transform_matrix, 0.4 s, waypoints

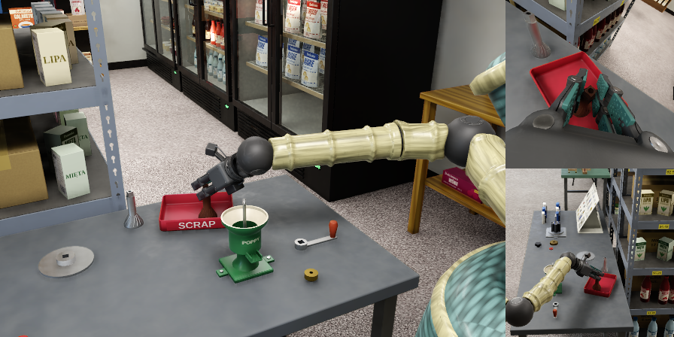R 942 -98 90, 78 15 -61, 19 -98 1, 20. Camera -78 490 664, 74 -54 -41, -59 -80 -1
matrix: 0.592 0.194 0.782 0.942 0.126 -0.981 0.148 -0.098 0.796 0.011 -0.606 0.090; gripper: 0.020

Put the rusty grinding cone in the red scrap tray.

matrix: 0.592 0.194 0.783 0.942 0.126 -0.981 0.148 -0.098 0.796 0.011 -0.605 0.090; gripper: 0.039
